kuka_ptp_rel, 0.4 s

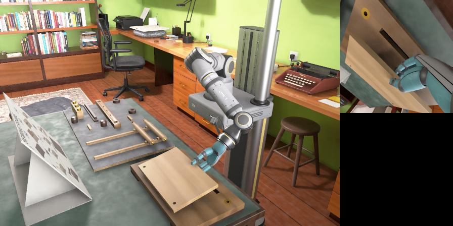R joints -23 69 55 88 -118 77 -60, 462 386 88, 100 0 -1, -1 -1 -100, 6, tips 13 40 102, 17 59 104, 4 59 104. Torso joints 592. Base. Camera 900 1014 620, -44 -79 -42, -87 49 0

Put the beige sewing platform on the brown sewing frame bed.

PTP_REL {A1 -0.08, A2 0.68, A3 -0.09, A4 -0.27, A5 -0.55, A6 0.03, A7 0.22}
GRIP(0.0)
